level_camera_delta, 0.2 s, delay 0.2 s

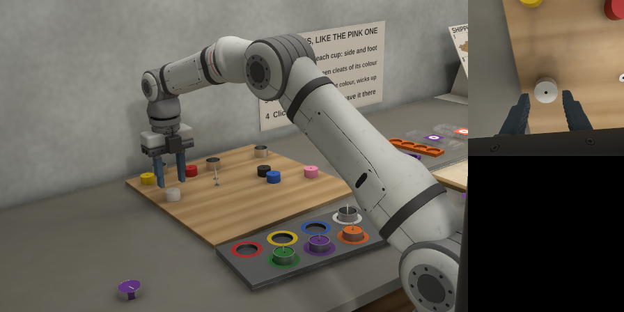R -174 466 1135, 0 100 0, 85 0 53, 42. Base. Camera 529, -2 35 94, 100 6 0

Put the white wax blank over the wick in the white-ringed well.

R500519500500500500499 B500500500
